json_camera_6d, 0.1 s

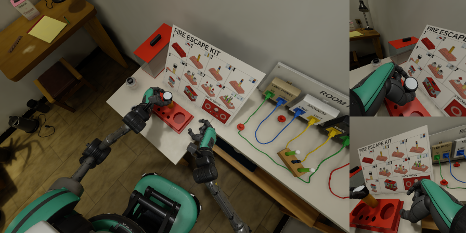R 91 41 674, -41 -35 84, 76 -64 11, 28, tips 15 17 124, 15 76 125, 6 43 74, -10 41 66, -21 39 60. L -38 -87 693, 69 -5 73, 43 83 -35, 24, tips 15 -20 124, 15 -72 125, 6 -46 63, -10 -43 55, -22 -42 51. Base. Camera 754, -13 -33 -94
{"right": {"position": [0.091, 0.041, 0.674], "rotation": [-0.497, -0.685, -0.533, 0.764, -0.637, 0.106], "gripper": 0.028, "thumb": [0.015, 0.017, 0.124], "index": [0.015, 0.076, 0.125], "middle": [0.006, 0.043, 0.074], "ring": [-0.010, 0.041, 0.066], "little": [-0.021, 0.039, 0.060]}, "left": {"position": [-0.038, -0.087, 0.693], "rotation": [0.586, -0.552, -0.593, 0.432, 0.832, -0.348], "gripper": 0.024, "thumb": [0.015, -0.020, 0.124], "index": [0.015, -0.072, 0.125], "middle": [0.006, -0.046, 0.063], "ring": [-0.010, -0.043, 0.055], "little": [-0.022, -0.042, 0.051]}, "base": [0.000, 0.000, 0.000]}

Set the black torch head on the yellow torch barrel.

{"right": {"position": [0.090, 0.041, 0.675], "rotation": [-0.497, -0.685, -0.532, 0.764, -0.637, 0.106], "gripper": 0.028, "thumb": [0.015, 0.017, 0.124], "index": [0.015, 0.076, 0.125], "middle": [0.006, 0.043, 0.074], "ring": [-0.010, 0.040, 0.065], "little": [-0.022, 0.039, 0.059]}, "left": {"position": [-0.040, -0.085, 0.696], "rotation": [0.523, -0.547, -0.654, 0.432, 0.831, -0.350], "gripper": 0.008, "thumb": [0.017, -0.043, 0.118], "index": [0.018, -0.050, 0.119], "middle": [0.006, -0.045, 0.064], "ring": [-0.010, -0.043, 0.055], "little": [-0.022, -0.042, 0.051]}, "base": [0.000, 0.000, 0.000]}
